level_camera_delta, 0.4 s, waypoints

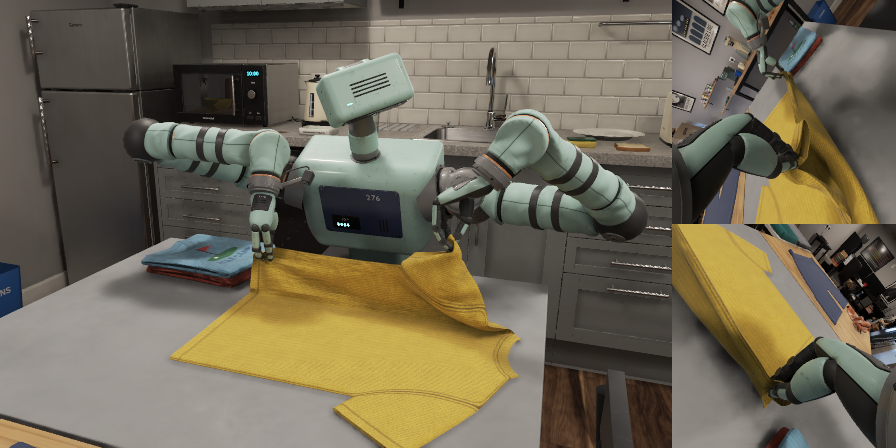R -130 361 1017, 3 100 9, -19 10 -98, 0, tips 11 30 105, 18 40 105, 3 40 106. L 186 296 890, -7 98 -18, 99 4 -15, 0, tips 13 -35 104, 18 -40 105, 3 -41 106. Base. Camera 1242, 0 28 96, 100 0 0

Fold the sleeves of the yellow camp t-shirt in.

R499491507504503499500t507540477i496476485m502486491 L509472513505500498500t506465478i497524486m502514491 B500500500
